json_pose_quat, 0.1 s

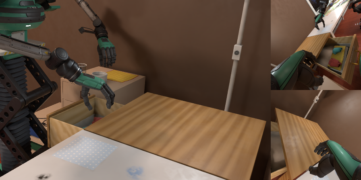R 487 -137 281, 18 10 -98, 85 48 20, 49, tips 15 15 124, 21 79 125, 4 79 125, -13 80 122, -28 82 109. L 303 290 317, 12 -12 -99, -68 72 -17, 55, tips 15 -11 124, 21 -81 125, 4 -82 125, -12 -82 122, -27 -83 109. Base. Camera 892 -984 670, -29 90 -33, 94 33 7
{"right": {"position": [0.487, -0.137, 0.281], "rotation": [0.051, 0.502, 0.859, 0.089], "gripper": 0.049, "thumb": [0.015, 0.015, 0.124], "index": [0.021, 0.079, 0.125], "middle": [0.004, 0.079, 0.125], "ring": [-0.013, 0.080, 0.122], "little": [-0.028, 0.082, 0.109]}, "left": {"position": [0.303, 0.290, 0.317], "rotation": [0.031, -0.368, 0.926, -0.079], "gripper": 0.055, "thumb": [0.015, -0.011, 0.124], "index": [0.021, -0.081, 0.125], "middle": [0.004, -0.082, 0.125], "ring": [-0.012, -0.082, 0.122], "little": [-0.027, -0.083, 0.109]}, "base": [0.000, 0.000, 0.000]}

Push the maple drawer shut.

{"right": {"position": [0.486, -0.137, 0.281], "gripper": 0.050}, "left": {"position": [0.303, 0.289, 0.317], "rotation": [0.031, -0.370, 0.925, -0.080], "gripper": 0.049, "thumb": [0.015, -0.015, 0.124], "index": [0.021, -0.079, 0.125], "middle": [0.004, -0.080, 0.125], "ring": [-0.012, -0.080, 0.122], "little": [-0.027, -0.082, 0.109]}}
